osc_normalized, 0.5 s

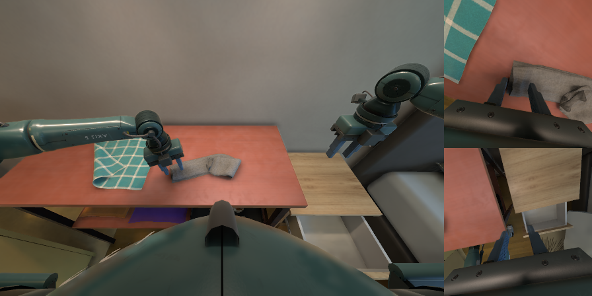R 399 -350 931, 0 0 -100, -1 -100 0, 40. L 425 179 812, 3 -7 -100, 33 -94 7, 44. Base. Head 0 47. Camera 109 0 1265, 68 0 -73, 0 -100 0

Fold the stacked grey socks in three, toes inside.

[0.000, 0.000, 0.000, 0.000, 0.000, 0.000, 0.28, 0.009, -0.024, -0.113, 0.000, 0.001, -0.014, 0.49, 0.000, 0.000, 0.000, 0.000, 0.000]
